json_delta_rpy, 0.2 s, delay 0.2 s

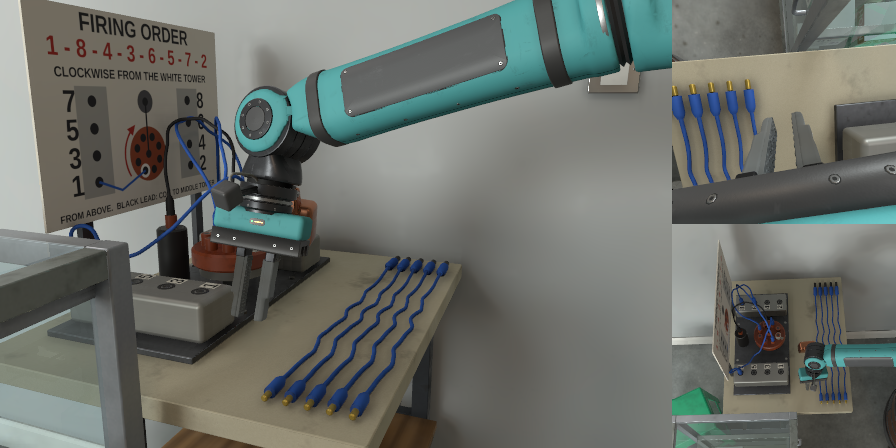R 709 -242 890, 15 20 -97, 98 -17 11, 18. Camera 571 387 1142, 5 -97 -22, -100 -5 0

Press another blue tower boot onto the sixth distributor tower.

{"arm": {"position": {"x": -7.1, "y": 4.1, "z": -10.6}, "rotation": {"roll": 3.0, "pitch": 0.9, "yaw": -1.9}}}
